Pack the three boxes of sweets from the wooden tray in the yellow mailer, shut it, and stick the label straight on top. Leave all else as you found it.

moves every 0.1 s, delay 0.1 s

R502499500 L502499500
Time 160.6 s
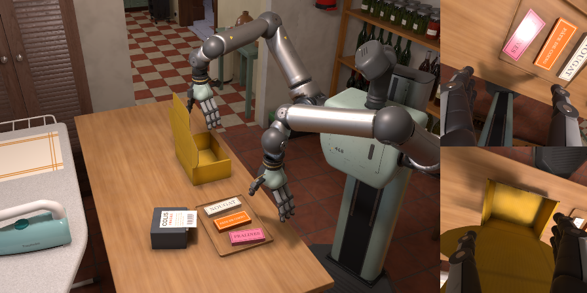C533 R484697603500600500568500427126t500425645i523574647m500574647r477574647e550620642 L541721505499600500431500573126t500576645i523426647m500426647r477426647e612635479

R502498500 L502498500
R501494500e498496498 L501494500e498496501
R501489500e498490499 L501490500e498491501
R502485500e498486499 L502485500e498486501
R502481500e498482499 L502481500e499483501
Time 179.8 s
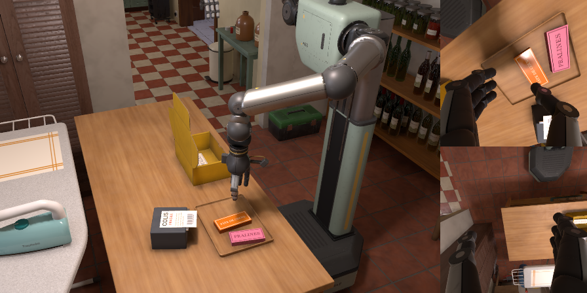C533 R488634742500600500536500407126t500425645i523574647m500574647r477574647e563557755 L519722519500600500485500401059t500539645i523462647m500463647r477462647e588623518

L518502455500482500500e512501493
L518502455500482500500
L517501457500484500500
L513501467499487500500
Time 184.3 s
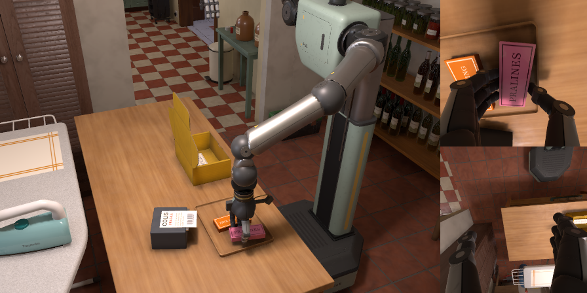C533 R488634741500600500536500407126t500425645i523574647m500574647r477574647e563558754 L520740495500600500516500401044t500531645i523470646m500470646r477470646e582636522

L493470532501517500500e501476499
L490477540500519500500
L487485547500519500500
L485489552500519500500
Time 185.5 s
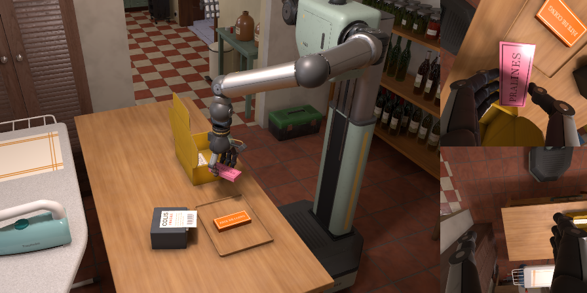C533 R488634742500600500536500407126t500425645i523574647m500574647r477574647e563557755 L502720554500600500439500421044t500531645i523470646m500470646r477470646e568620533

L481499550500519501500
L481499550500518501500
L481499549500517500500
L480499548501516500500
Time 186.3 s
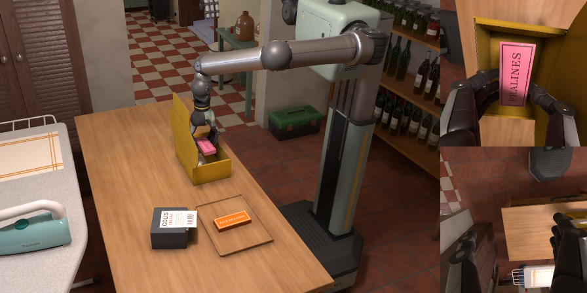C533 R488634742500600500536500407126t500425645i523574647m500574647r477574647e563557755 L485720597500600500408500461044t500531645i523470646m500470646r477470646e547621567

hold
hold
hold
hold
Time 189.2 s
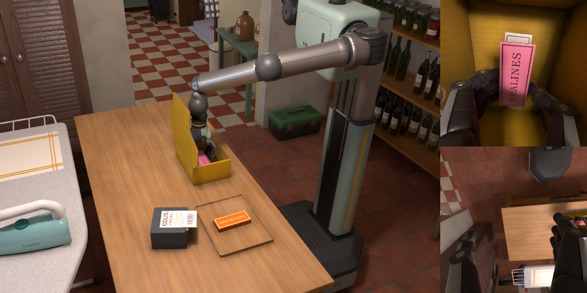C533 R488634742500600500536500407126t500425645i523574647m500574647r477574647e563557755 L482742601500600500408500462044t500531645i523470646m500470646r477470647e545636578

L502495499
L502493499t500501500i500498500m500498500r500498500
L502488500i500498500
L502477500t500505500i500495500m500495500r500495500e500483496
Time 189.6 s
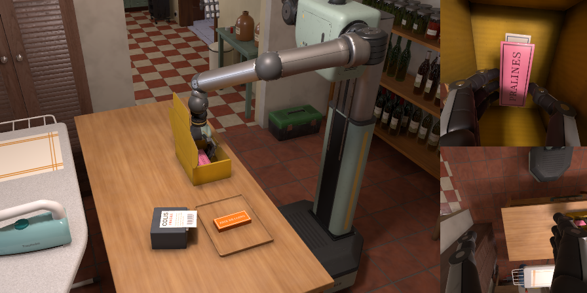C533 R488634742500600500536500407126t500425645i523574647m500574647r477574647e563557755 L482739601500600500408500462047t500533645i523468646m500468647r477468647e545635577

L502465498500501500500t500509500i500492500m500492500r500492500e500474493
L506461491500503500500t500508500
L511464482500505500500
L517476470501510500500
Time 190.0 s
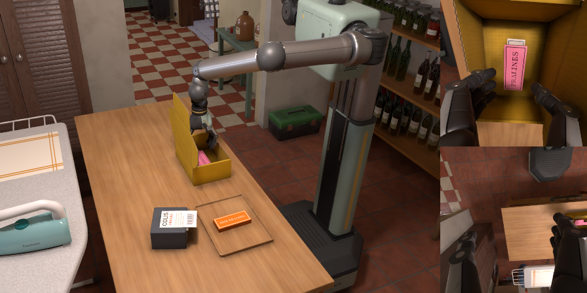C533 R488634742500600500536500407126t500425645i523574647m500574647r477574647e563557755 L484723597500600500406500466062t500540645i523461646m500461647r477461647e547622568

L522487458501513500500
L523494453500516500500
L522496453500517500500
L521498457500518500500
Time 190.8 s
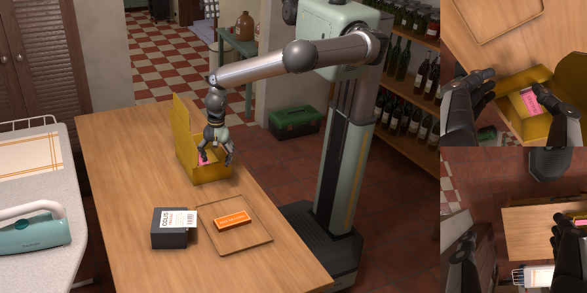C533 R488634742500600500536500407126t500425645i523574647m500574647r477574647e563557755 L500720563500600500401500513063t500541645i523460646m500461647r477461647e561613541

L513500461500519500500e513501485
L509501465500519500500e511506487
L508502465500519500500e511507488
L507502466500519500500e509508490
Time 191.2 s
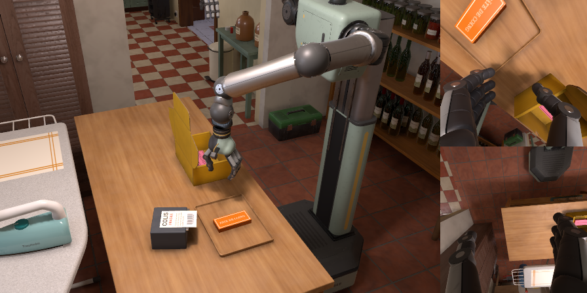C533 R488634742500600500536500407126t500425645i523574647m500574647r477574647e563557755 L504720546500600500409500541063t500541645i523460646m500461647r477461647e568612534

L507502466500519500500e508509491
L507502466500519500500e508506492
L507502466500519501500e508508492
L507501466500519501500e507507493
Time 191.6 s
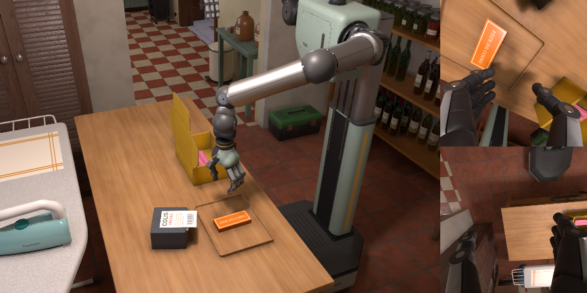C533 R488634742500600500536500407126t500425645i523574647m500574647r477574647e563557755 L507721531500600500424500566063t500541645i523460646m500461647r477461647e573615529

L507501466500519500500e503506497
L507502467500519500500e502508498
L506501468500518500500
L506501475500514501500
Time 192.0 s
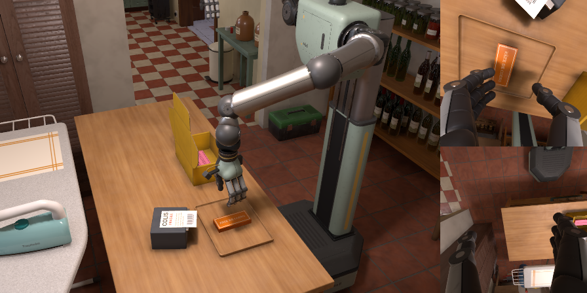C533 R488634742500600500536500407126t500425645i523574647m500574647r477574647e563557755 L509722515500600501449500586063t500541645i523460646m500461647r477461647e576618526

L504501484500510501500
L503499492
hold
L501499500
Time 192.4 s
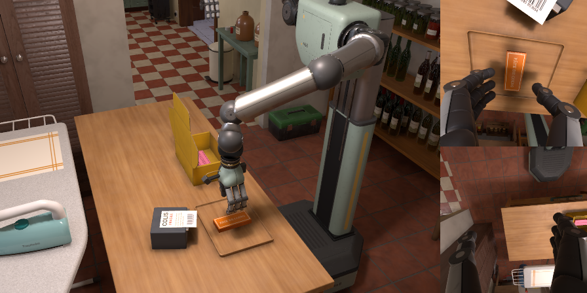C533 R488634742500600500536500407126t500425645i523574647m500574647r477574647e563557755 L510723510500600501457499590063t500541645i523460646m500461647r477461647e577618525

hold
hold
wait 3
L501500501
hold
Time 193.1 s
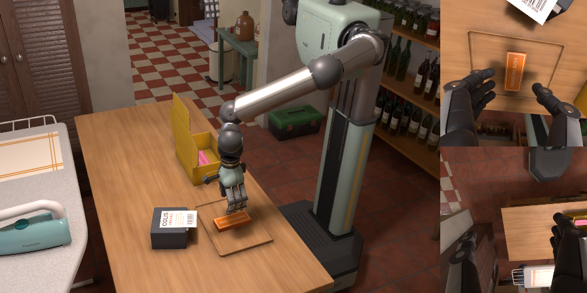C533 R488634742500600500536500407126t500425645i523574647m500574647r477574647e563557755 L510723510500600500456499590063t500541645i523460646m500461647r477461647e577618525

hold
hold
L503505501500501500500
L504513502
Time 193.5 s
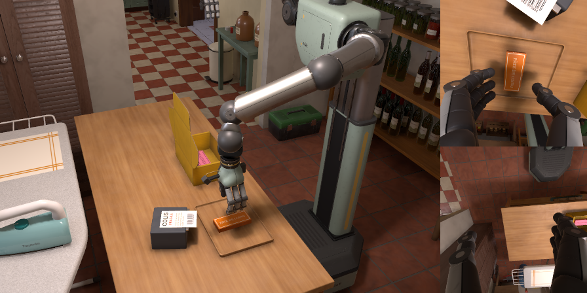C533 R488634742500600500536500407126t500425645i523574647m500574647r477574647e563557755 L510723510500600500456499590063t500541645i523460646m500461647r477461647e576618526

L506523503500502500500
L507529504500502500500
L507529503500502500500
L505526502
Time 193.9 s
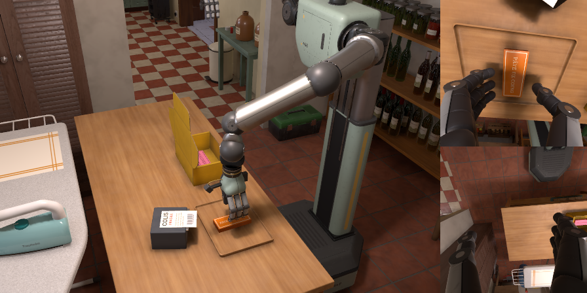C533 R488634742500600500536500407126t500425645i523574647m500574647r477574647e563557755 L512735512500600501459500591063t500541645i523460646m500461647r477461647e576625526

L503522501
L502518501
L501512500
L501508500
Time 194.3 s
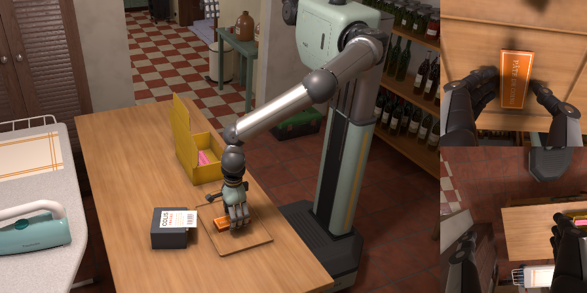C533 R488634742500600500536500407126t500425645i523574647m500574647r477574647e563557755 L513743512500600501460500591063t500541645i523460646m500461647r477461647e575630527

L501503500
hold
hold
L501500500t500496500i500503500m500503500r500503500
L501501500t500493500i500507500m500507500r500507500
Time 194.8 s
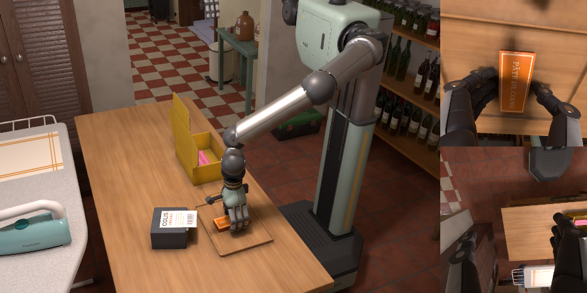C533 R488634742500600500536500407126t500425645i523574647m500574647r477574647e563557755 L513745512500600501460500591063t500541645i523460646m500461647r477461647e574631527

L501502501t500490500i500510500m500510500r500510500
Lt500498500i500501500m500501500r500501500
Lt500494499i500503500m500503500r500503500
L502498500t500492498i500504499m500503499r500503499
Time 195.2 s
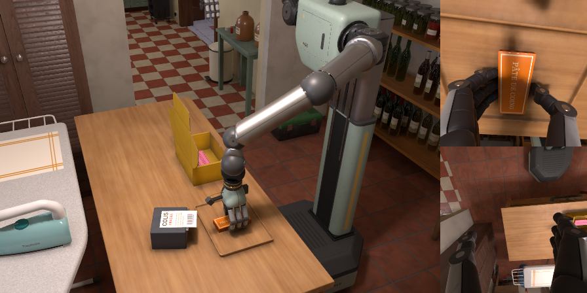C533 R488634742500600500536500407126t500425645i523574647m500574647r477574647e563557755 L513745512500600500460500591052t500535645i523466646m500466647r477466647e574632528

L502497500t500490498m500505499r500505499
L501496500i500505499m500505499r500505499
L501491500
L501485501500499500500i500505500m500505500r500505500
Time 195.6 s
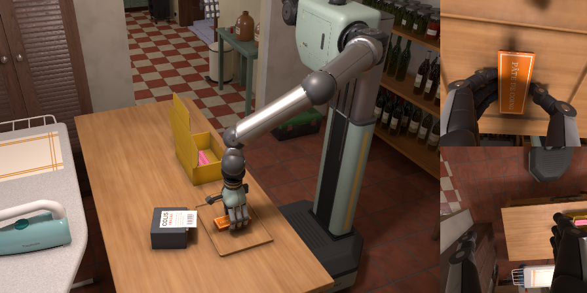C533 R488634742500600500536500407126t500425645i523574647m500574647r477574647e563557755 L513745512500600501460500591048t500533644i523468646m500468646r477468646e574631527

L500477505500496500500t500492499
L499470510500491500500
L499469515500486500500
L497472520500483500500
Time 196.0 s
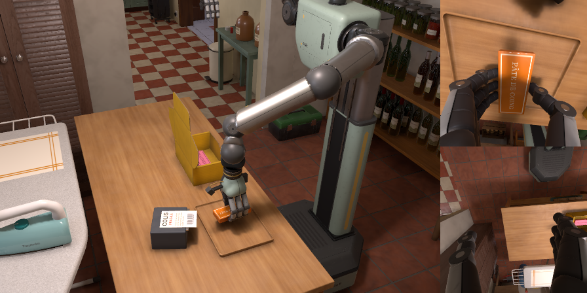C533 R488634742500600500536500407126t500425645i523574647m500574647r477574647e563557755 L512734515500600500451499587047t500533645i523468647m500468647r477468647e577626525

L495478524500482499500
L494484527500481499500
L493489530500481500500
L492491531500481500500
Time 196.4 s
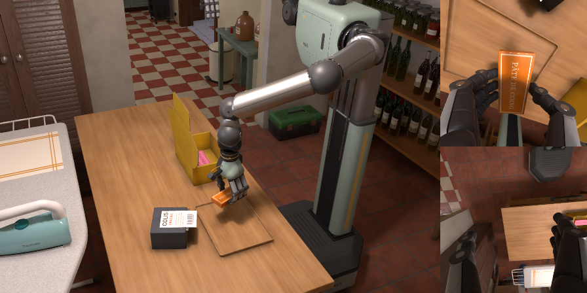C533 R488634742500600500536500407126t500425645i523574647m500574647r477574647e563557755 L509726526500600500429500570047t500533645i523468647m500468647r477468647e577622525

L493492531500481500500
L493492530500481500500
L493492530500481500500
L493492530500481499500
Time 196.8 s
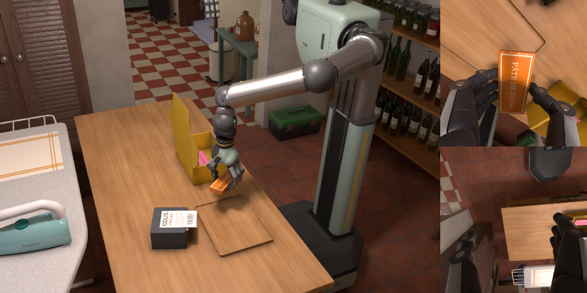C533 R488634742500600500536500407126t500425645i523574647m500574647r477574647e563557755 L505722541500600500410500544047t500533645i523468647m500468647r477468647e573622528

L492492533500481499500e484499514
L490493534500481500500e483495516
L488495537500481500500e480496521
L486497540500481500500e478499523
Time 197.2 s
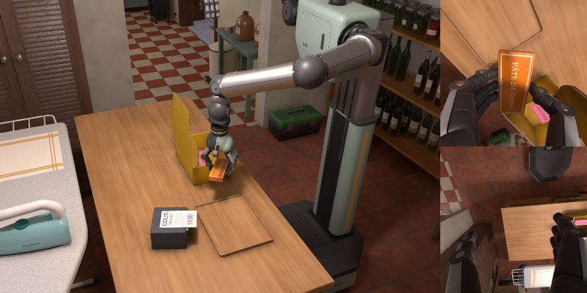C533 R488634742500600500536500407126t500425645i523574647m500574647r477574647e563557754 L501720554500600500402500520047t500533645i523468647m500468647r477468647e568621533

L485499542500481500500e477500527
L484499544500481500500e476500531
L483498544500482500500e476503532
L482498546500482500500e476501537
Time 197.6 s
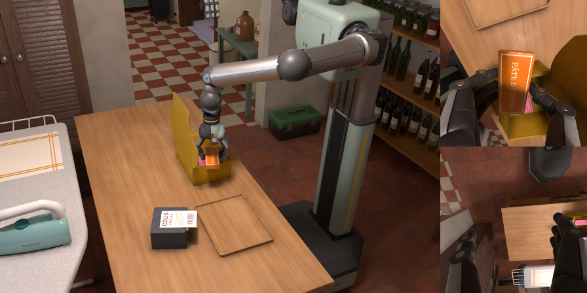C533 R488634742500600500536500407126t500425645i523574647m500574647r477574647e563557755 L493720575500600500401500488047t500533645i523468647m500468647r477468647e556621548

L482500547500483500500e477503542
L482499546500484501500e479505544
Re497499499 L486498536500488501500e485506536
L490498524500492501500
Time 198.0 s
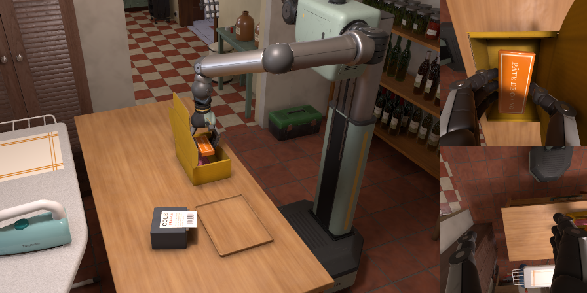C533 R488634742500600500536500407126t500425645i523574647m500574647r477574647e563557755 L485720594500600500406500466047t500533645i523468647m500468647r477468647e548622565

L497500511500496500500
hold
hold
hold
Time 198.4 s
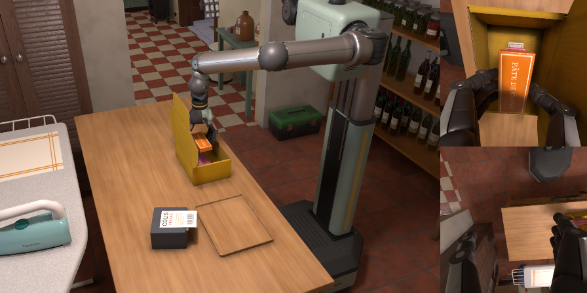C533 R488634742500600500536500407126t500425645i523574647m500574647r477574647e563557755 L484720597500600500407500462047t500533645i523468647m500468647r477468647e547623568

hold
hold
L502505499
L503513497
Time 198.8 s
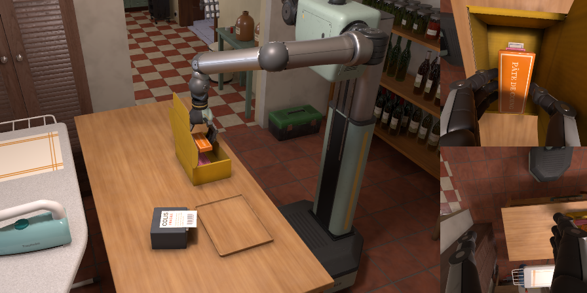C533 R488634742500600500536500407126t500425645i523574647m500574647r477574647e563557755 L484720597500600500407500462047t500533645i523468647m500468647r477468647e547623568

L503524497
L502529498
L502527500
L501520500
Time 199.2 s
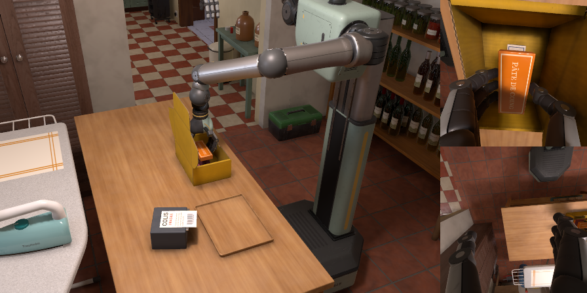C533 R488634742500600500536500407126t500425645i523574647m500574647r477574647e563557755 L484731597500600500407500463047t500533645i523468647m500468647r477468647e547629569

L501513499
L502507500
hold
L502499499
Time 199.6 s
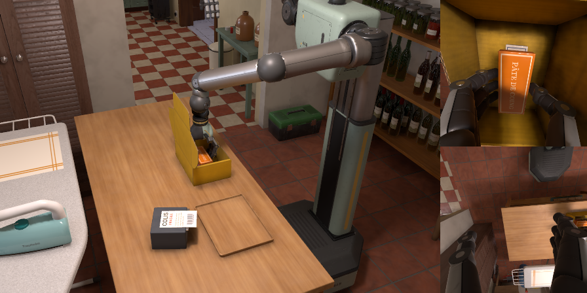C533 R488634742500600500536500407126t500425645i523574647m500574647r477574647e563557755 L484737597500600500407500463047t500533645i523468647m500468647r477468647e547634571

hold
hold
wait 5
Rt500503500i500497500m500497500r500497500 L502498499t500496499i500502499m500502499r500502499
Rt500507500i500493500m500493500r500493500 L502497499t500501500i500501500m500501500r500501500
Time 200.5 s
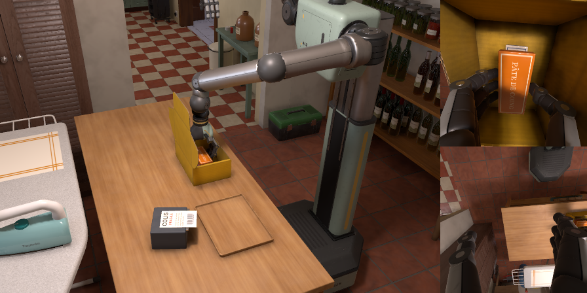C533 R488634742500600500536500407126t500425645i523574647m500574647r477574647e563557755 L484737597500600500407500463047t500533645i523468647m500468647r477468647e547634571

Rt500510500i500490500m500490500r500490500 L502496500i500499500m500499500r500499500
Rt500511500i500490500m500490500r500490500 L502495500i500499500m500499500r500499500
Rt500509499i500490499m500490499r500490499 L502493499t500501500i500498500m500498500r500498500
Rt500507500i500489500m500489500r500489500 L501489499
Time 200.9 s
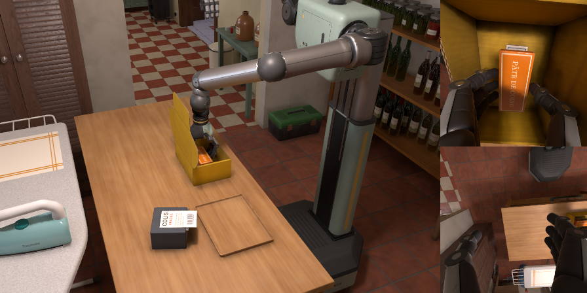C533 R488634742500600500536500407109t500435646i523562647m500562647r477562647e563557755 L484735597500600500407500463050t500535645i523467647m500467647r477467647e547633570

Rt500506500i500489500m500489500r500489500 L502478499t500505500i500495500m500495500r500495500
Rt500506500i500495500m500495500r500495500 L504468500500500501500t500508500i500492500m500492500r500492500
Rt500507500i500496500m500496500r500496500 L507462501498501505500t500511500i500490500m500490500r500490500
Rt500508500i500496500m500496500r500496500 L511461503497503509500t500512500i500489500m500489500r500489500
